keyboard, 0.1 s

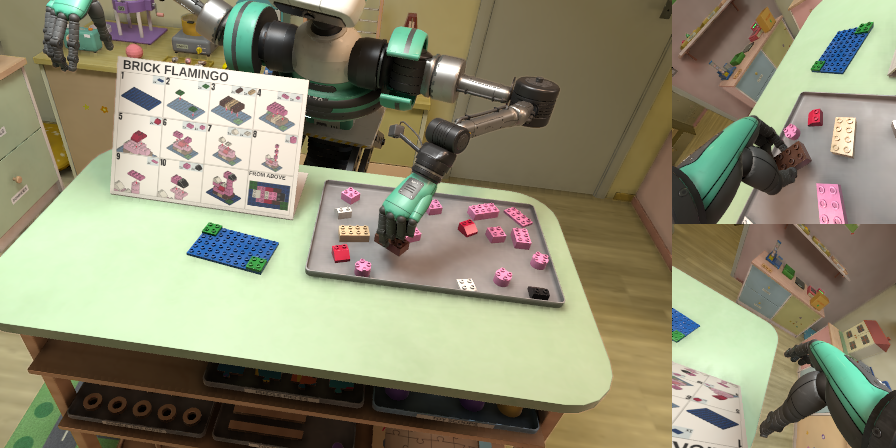R -454 393 965, 0 100 0, -29 0 -96, 96, tips 15 -12 123, 21 106 124, 4 106 125, -13 107 122, -28 104 102. L 157 634 747, 1 100 0, 68 -1 73, 14, tips 15 -26 124, 15 -66 125, 6 -44 65, -10 -41 57, -21 -40 52. Base. Camera 1499, 5 63 77, 100 -7 0

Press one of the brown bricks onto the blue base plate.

L> a25 f1 s1 e6 x14 middle 0 -1 -1 ring -1 -1 -1
